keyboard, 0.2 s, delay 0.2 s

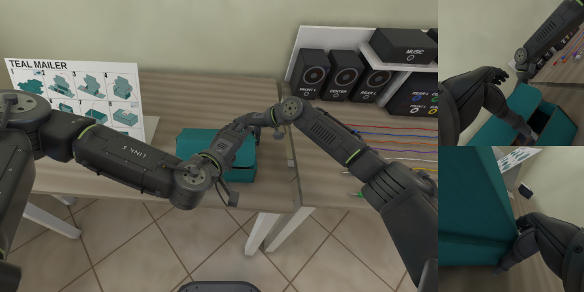R 91 545 468, -20 98 0, -86 -18 49, 81, tips 13 -11 103, 18 89 104, 3 90 105, -10 89 102, -23 86 87. L 52 420 319, 31 81 50, -43 59 -69, 81, tips 12 20 99, 18 -96 100, 3 -96 102, -11 -95 100, -23 -90 84. Base. Head 0 52. Camera 1400, 0 79 61, 100 0 0

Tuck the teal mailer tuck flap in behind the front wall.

R> x1 L> a3 r7 s1 e1 x2 thumb 0 -7 3 index 0 5 0 middle 0 1 0 ring 0 1 0 little 0 -2 -1
